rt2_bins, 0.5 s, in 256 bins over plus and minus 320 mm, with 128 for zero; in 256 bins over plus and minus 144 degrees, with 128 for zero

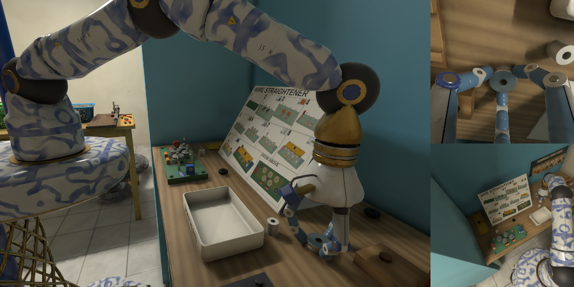R 550 -370 17, 0 0 -100, 34 94 0, 34, tips 0 -23 146, 22 12 146, -24 13 146. Base. Camera 285 -586 280, 31 90 -29, 95 -32 1

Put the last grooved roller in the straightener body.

0 119 146 151 128 128 128 220 128 129 128 127 128 128 129 128 128 128 128 128
